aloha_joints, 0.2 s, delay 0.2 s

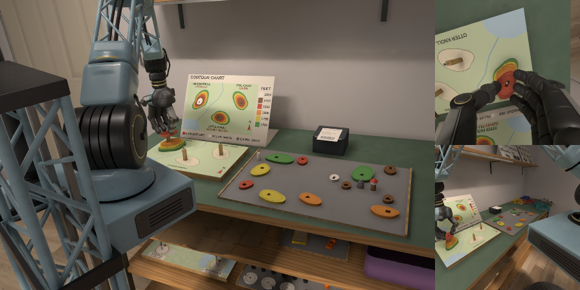R joints -43 44 6 94 -8 41 -38, 543 532 119, 2 0 -100, -4 100 0, 23, tips 0 -25 177, 30 20 178, 0 22 179, -30 17 179. Torso joints 566. Base. Camera -219 -661 661, 59 69 -42, 73 -68 -9
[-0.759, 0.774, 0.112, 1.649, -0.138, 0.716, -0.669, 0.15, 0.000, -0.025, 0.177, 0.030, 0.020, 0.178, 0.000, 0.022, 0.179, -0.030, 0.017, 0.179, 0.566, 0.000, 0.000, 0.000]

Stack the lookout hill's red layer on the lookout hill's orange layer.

[-0.760, 0.787, 0.111, 1.649, -0.140, 0.702, -0.667, 0.05, 0.000, -0.014, 0.173, 0.030, 0.016, 0.177, 0.000, 0.015, 0.177, -0.030, 0.011, 0.177, 0.566, 0.000, 0.000, 0.000]
